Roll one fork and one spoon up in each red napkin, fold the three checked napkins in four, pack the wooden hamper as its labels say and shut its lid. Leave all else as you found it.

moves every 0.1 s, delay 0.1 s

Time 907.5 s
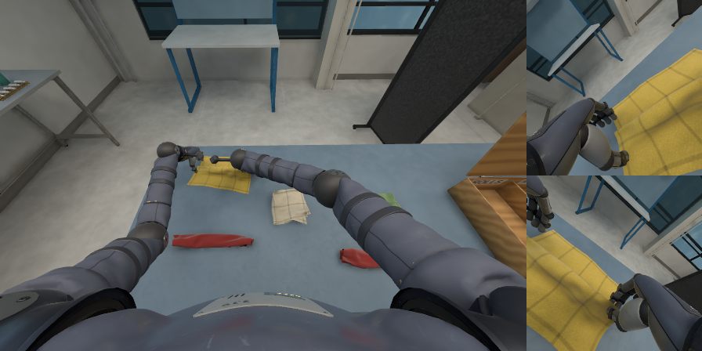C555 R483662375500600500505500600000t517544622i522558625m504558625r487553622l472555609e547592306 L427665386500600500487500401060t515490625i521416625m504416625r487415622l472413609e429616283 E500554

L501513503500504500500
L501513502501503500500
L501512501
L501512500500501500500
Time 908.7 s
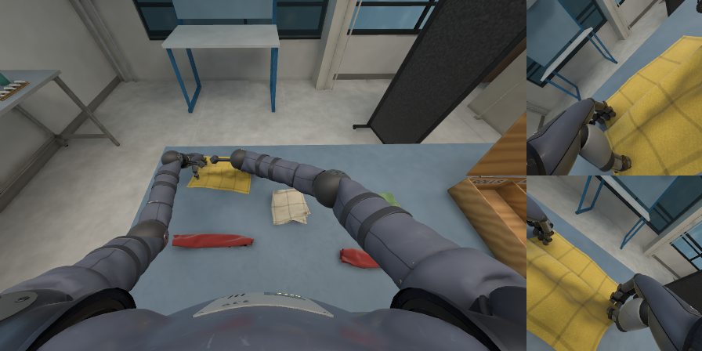C555 R483662375500600500505500600000t517544622i522558625m504558625r487553622l472555609e547592306 L427675385500600501481501402078t515499625i521407625m504406625r487407622l473408608e429616284 E500554

L499501495t501511498i500493500m500489500r500492500l500493497
L499501495t500503500i500496500r500495500l499494497
L499501496t500504499i500493499m500489499r500492500l499493496
L499501496m500492499
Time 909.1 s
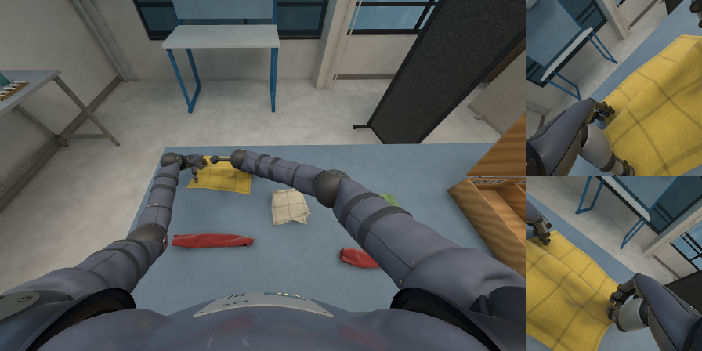C555 R483662375500600500505500600000t517544622i522558625m504558625r487553622l472555609e547592307 L427675383500600501481501402096t515511623i521399625m504395625r487398622l472401605e429617282 E500554

L499500497t500502500
Lm499499500
L500494500m499503501
L500488500t500490501i500504501m500510501r500504500l500505502
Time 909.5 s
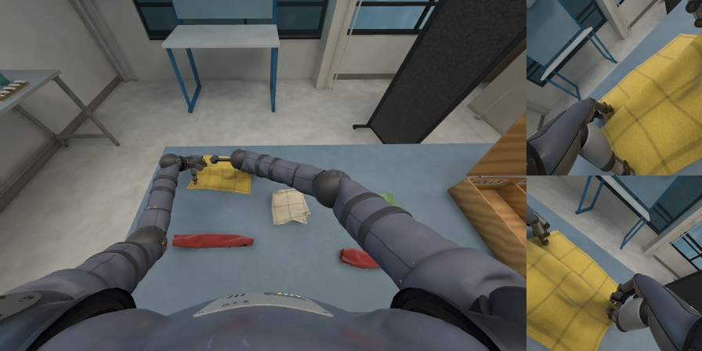C555 R483662375500600500505500600000t517544622i522558625m504558625r487553622l472555609e547592306 L426675382500600500481500402096t515512623i521394624m504387624r487393622l472399604e429618280 E500554

L500483500t500483501i500512501m500517501r500512500l500511505
L500483500t500485501i500513501m500514501l500505503
L500489500t500494500i500511500m500512500r500511500l500504501
L500496500t500495500i500501500m500501500l500499500
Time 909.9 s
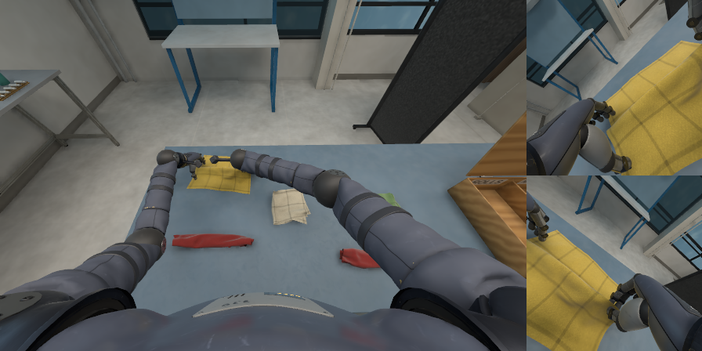C555 R483662375500600500505500600000t517544622i522558625m504558625r487553622l472555609e547592306 L427670382500600501481501402082t515499624i521404626m504401625r487402622l473408608e428618280 E500554

Lt500489500i500503500m500502500r500505500l499500500
Lt500499500i500499500l499499500
L500500501t500496500i500504500m500504500r500504500l500502500
L501501503500499500500t500501500i500504500m500505500r500504500l500502500
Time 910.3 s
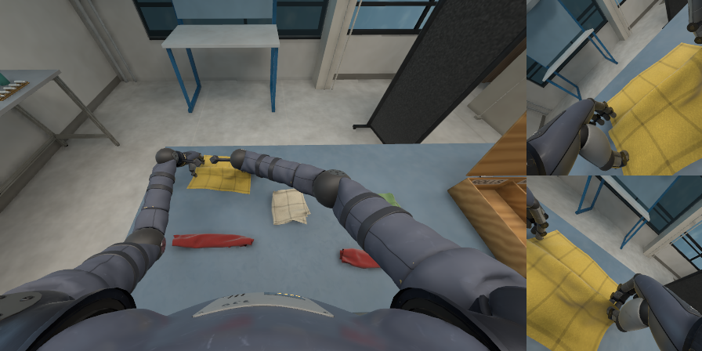C555 R483662375500600500505500600000t517544622i522558625m504558625r487553622l472555609e547592306 L426668382500600500481500402066t515490624i521410626m504407625r487410622l473411609e428618280 E500554

L503502506t500496500i500508500m500508500r500504500l500504500
L504504507500498500500t500496500i500504500m500510500r500505500l500505500
L503505507i500504500m500505500r500505500
L502506505501498500500i500504500m500505500r500505500l500503500
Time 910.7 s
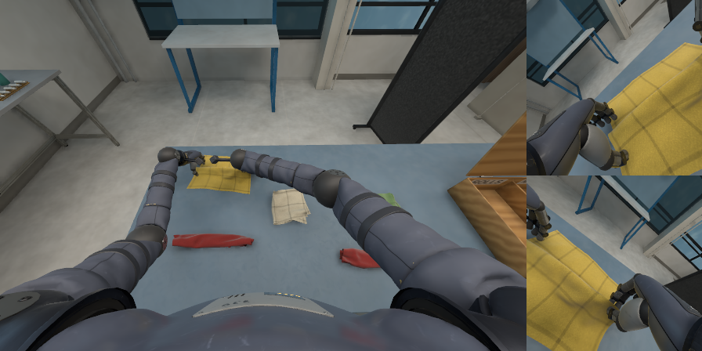C555 R483662375500600500505500600000t517544622i522558625m504558625r487553622l472555609e547592306 L427669384500600500482500402059t515489624i521416626m504414626r487415622l473415609e429617282 E500554

L501507503t500496500m500501500l500501500
L501509501t500499500m500502500
L500508500t500494499i500503499m500502499
L500508500t500501500i500501500m500501500
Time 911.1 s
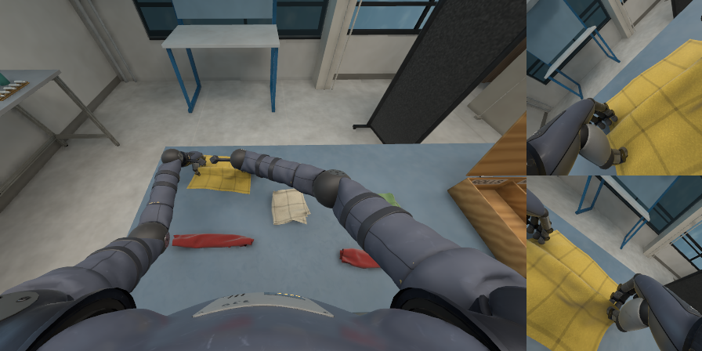C555 R483662375500600500505500600000t517544622i522558625m504558625r487553622l472555609e547592306 L428672386500600501484501401049t515484624i521420626m504420626r487421622l473418609e430616283 E500554

L500508499t500506500i500496500m500497500r500496500l500496500
hold
L500502498m500497500
L500502497t500508500i500495500m500494500r500495500l500498500
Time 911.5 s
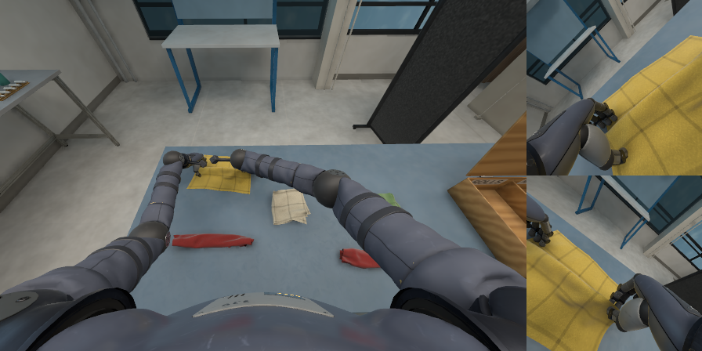C555 R483662375500600500505500600000t517544622i522558625m504558625r487553622l472555609e547592306 L428675386500600501484501401053t515487624i521418625m504419625r487418622l473415609e430616284 E500554

L499502497i500497500m500496500r500497500l500498500
L499502497499500500500t500512500i500493500m500491500r500493500l501497500
Lt500508500i500497500m500494500r500497500l500496499
L499502498t500511500i500492500m500488500r500492500l500493498
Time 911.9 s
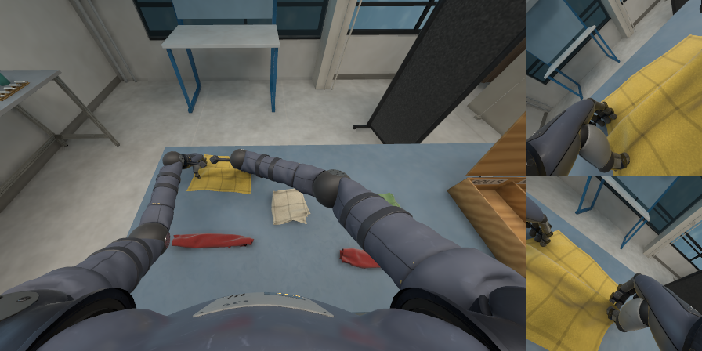C555 R483662375500600500505500600000t517544622i522558625m504558625r487553622l472555609e547592306 L428675385500600501484501401064t515493624i521414625m504414625r487414622l472412609e430617283 E500554

L499502498t500503500i500495500r500495500
L499502497t500505500i500492500m500487500r500492499l500493497
Lt500504500i500494500m500489500r500494499l499493497
L500502498t501507499i500493500m500489499r500492500l499493497
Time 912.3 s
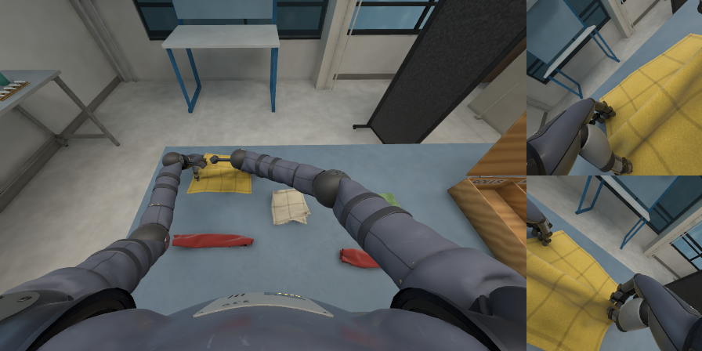C555 R483662375500600500505500600000t517544622i522558625m504558625r487553622l472555609e547592307 L428675384500600501484501401086t515503624i521405626m504401625r487405622l473406608e430617282 E500554

L500502498t501506499i500495500m501492499l499493497
L500501497t501508498i500495499m501492499r500494500l500494497
Lt500506498i500496499m500500501
Lt500503499m499505501
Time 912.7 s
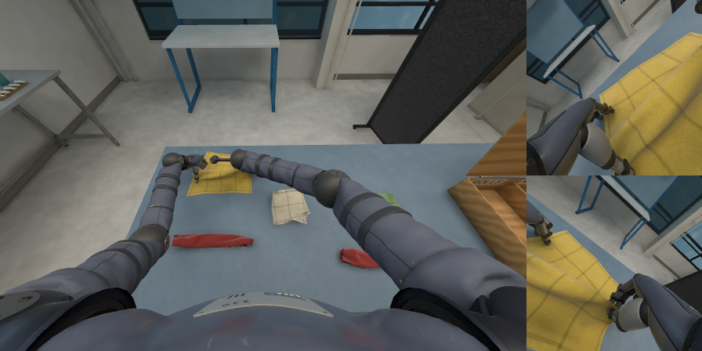C555 R483662375500600500505500600000t517544622i522558625m504558625r487553622l472555609e547592306 L428675383500600501484500401096t516512623i521397625m505388624r487396622l472398604e430618281 E500554

Lt500498500m499507501
Lt500497501i500499500m500507501
L499500499
L499495499m500504501
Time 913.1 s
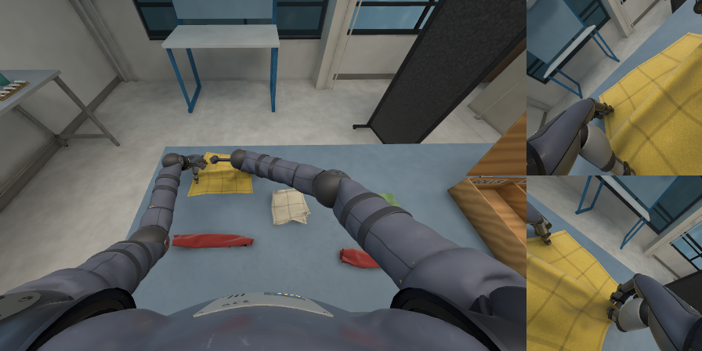C555 R483662375500600500505500600000t517544622i522558625m504558625r487553622l472555609e547592306 L428675383500600501484501401096t516513622i521395625m504392625r487394622l472396602e430618281 E500554

L500489500t500490502i500506501m500506501r500504500l500503501
L500483501t500483502i500515501m500512500r500512500l500508504
L500481500t499485501i500514501m500511500r500512500
L500487500t499494500i500509500m500511500r500512500l500505503
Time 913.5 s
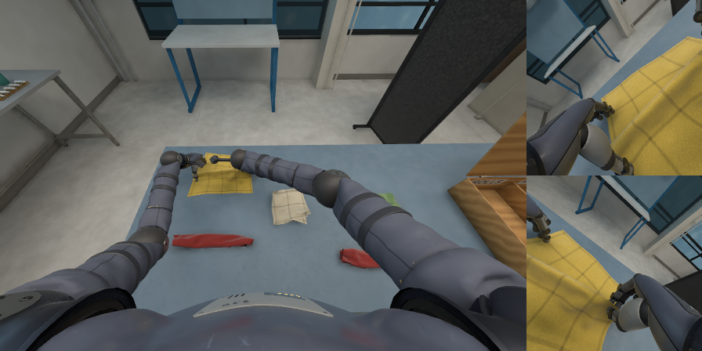C555 R483662375500600500505500600000t517544622i522558625m504558625r487553622l472555609e547592306 L427671383500600501484500401086t516503625i521403626m504401626r487399622l472400604e429618281 E500554

Lt500497500i500504500m500505500r500505500l500507503
Lt500499500i500499500m500500499r500504500
Lt500493500i500502500m500500499
L501500500t500498500i500504500m500505500r500504500l500506501
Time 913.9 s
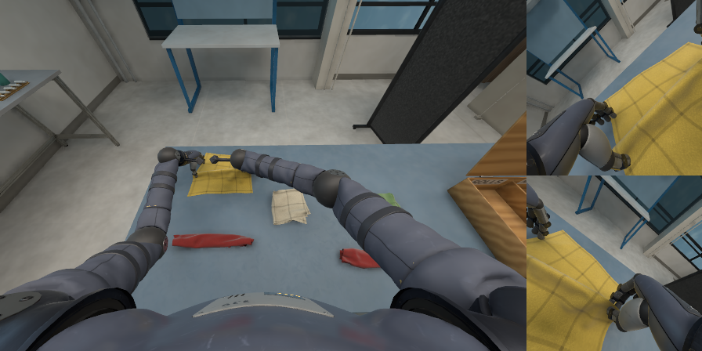C555 R483662375500600500505500600000t517544622i522558625m504558625r487553622l472555609e547592306 L427668383500600500484500401070t515495625i521411626m504410625r487410622l472408608e429618281 E500554

L502501499500499500500t500497500r500505500l500506501
L503503498500498500500t500494500i500507500m500508501r500509500l500506500
L503505497500497500500t500500499i500501500m500501500r500505500
L502506497501497500500t500495500i500503500m500501500r500504500l500503500
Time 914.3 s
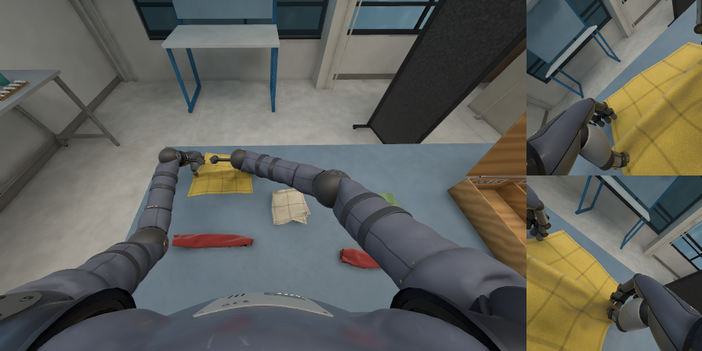C555 R483662375500600500505500600000t517544622i522558625m504558625r487553622l472555609e547592306 L428668383500600500486500401059t515490625i521416626m504416625r487417622l472416609e430618280 E500554

L501508498501498500500t500498500i500503500m500504500r500503500l500503500
L501509499500498500500t500496500i500505500r500505500l500505500
L500509500t500496500i500505500m500505500
L500508500t500496500i500504500m500505500
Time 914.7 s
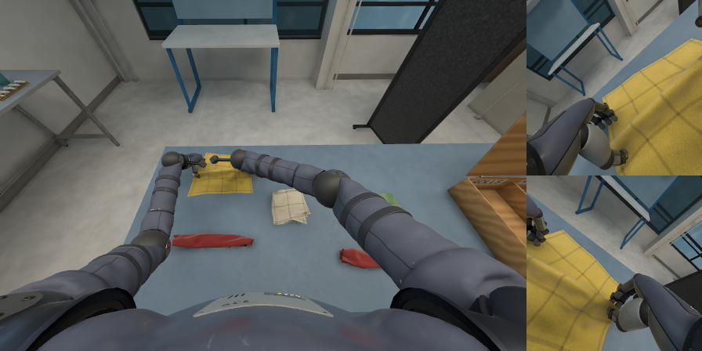C555 R483662375500600500505500600000t517544622i522558625m504558625r487553622l472555609e547592306 L429672382500600501489501401052t515487625i521420626m504420626r487422622l472420609e431620279 E500554

L500507500t500498500i500501500m500501500
L501506500t500494499i500504499m500502499
L500504500t500498500i500502500m500501500r500504500l500504500
Lt500494500i500504500m500503500r500506500l500506500
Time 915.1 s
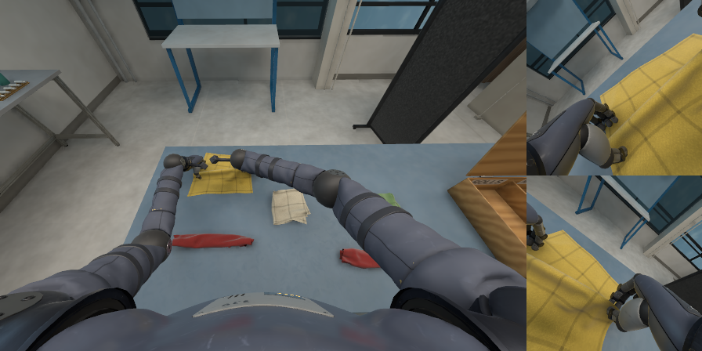C555 R483662375500600500505500600000t517544622i522558625m504558625r487553622l472555609e547592306 L429675382500600501490501401044t515482624i521424625m504423625r487424622l472422609e431619279 E500554

Lt501494500i500503500m500503500
Li500503499r500504500l501504500
Li500503500m500503500r500504500l501503500
Lt500499500
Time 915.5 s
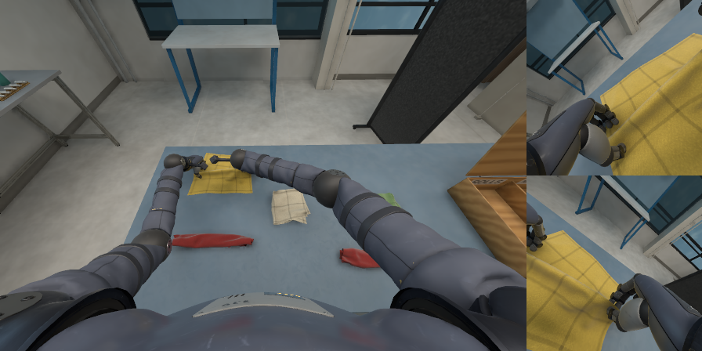C555 R483662375500600500505500600000t517544622i522558625m504558625r487553622l472555609e547592307 L428675382500600501490501401035t515477624i521429625m504427625r487430622l472429609e431619280 E500554

Li500500501m500501500r500499500l500499500
Ll500499500
Lt500495499i500503499m500501499r500502500l500503500
Lt500490498i500505498m500503499
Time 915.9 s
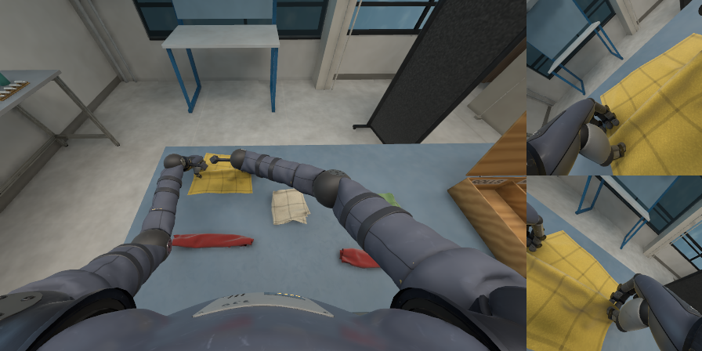C555 R483662375500600500505500600000t517544622i522558625m504558625r487553622l472555609e547592307 L428675382500600501490501401032t515477624i521430626m504428625r487431622l473429609e431619280 E500554

Lt501485496i500508498m500504499
Lt501487497i500506499m500504500
L501501499501500500500t501491498i500505499m500503500r500502500l500501500
Lt500495499i500504500m500503500l500502500
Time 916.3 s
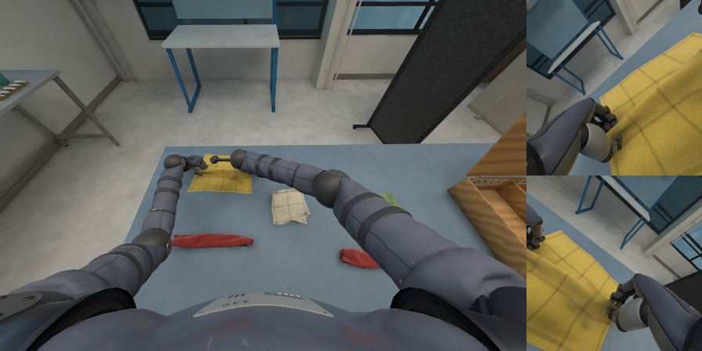C555 R483662375500600500505500600000t517544622i522558625m504558625r487553622l472555609e547592306 L428675382500600501490501401011t516462621i521438624m504433624r487435622l473433609e431619279 E500554

Lt500496499i500504499m500503500r500503500l500503500
Lt500496499i500504499m500503500r500503500l500503500
Lm500503500r500503500l500503500
Lt500497500i500502500r500503500
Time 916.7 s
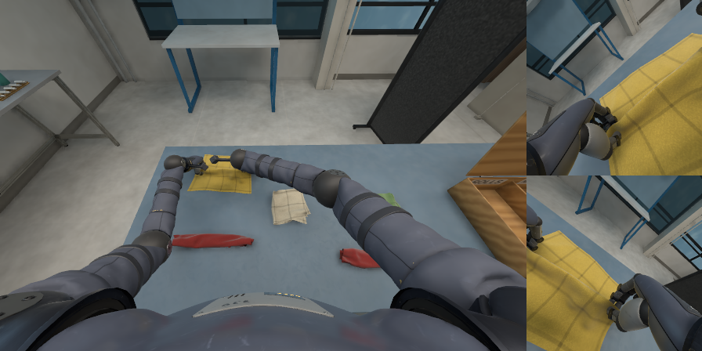C555 R483662375500600500505500600000t517544622i522558625m504558625r487553622l472555609e547592306 L429675382500600502490502401003t516457620i521443623m504437624r487438622l473436609e431620279 E500554

Lm500502500l500502500
Lt500497499i499503500m500502500r500502500l500502500
Lt500496499i499504499m500502500r500502500l500502500
Lm500502500r500502500l500502500
Lt500495499i500505499m500502500r500502500l500502500
Lm500502500
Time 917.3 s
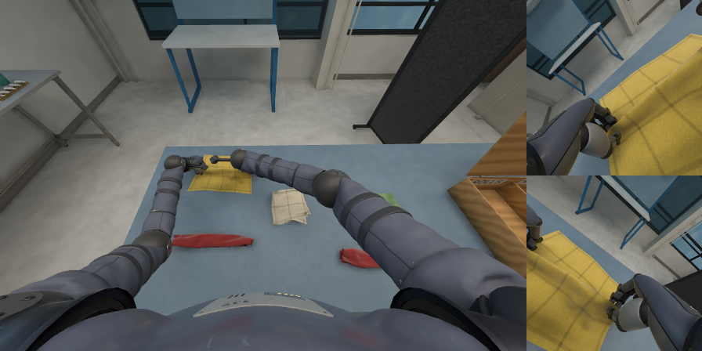C555 R483662375500600500505500600000t517544622i522558625m504558625r487553622l472555609e547592306 L429675382500600502490502401000t516457621i520443624m504440624r487442622l472440609e431620279 E500554

Lt501494498i500506499m500503500r500502500l500502500
hold
Li500506498m500503499r500502500l500502500
Lt501492497i500507498m500503499
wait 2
L500500500m500503499r500501500l500501500
hold
L500499500t500492497
hold
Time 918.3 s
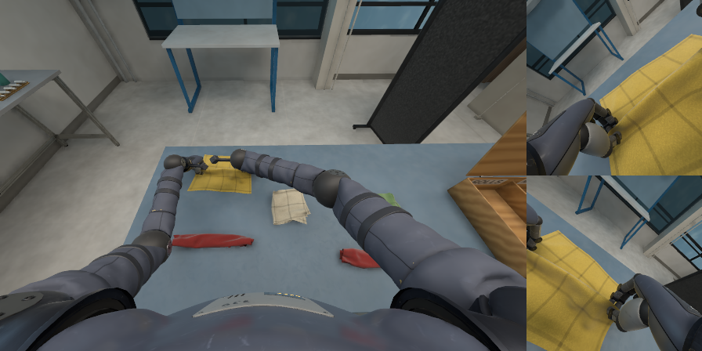C555 R483662375500600500505500600000t517544622i522558625m504558625r487553622l472555609e547592306 L429675382500600502490502401000t516457622i521444625m504442624r487446622l472444609e431620279 E500554

hold
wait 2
L499496500
L499493499
L499491498
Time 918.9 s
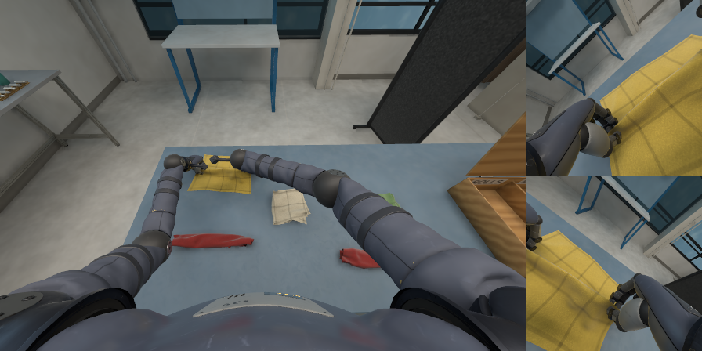C555 R483662375500600500505500600000t517544622i522558625m504558625r487553622l472555609e547592306 L429674382500600502490502401000t516457622i521444625m504443624r487446622l472444609e431620279 E500554

L499490498r500501500
L499488498499499500500
L500488498
L500488499e495499500
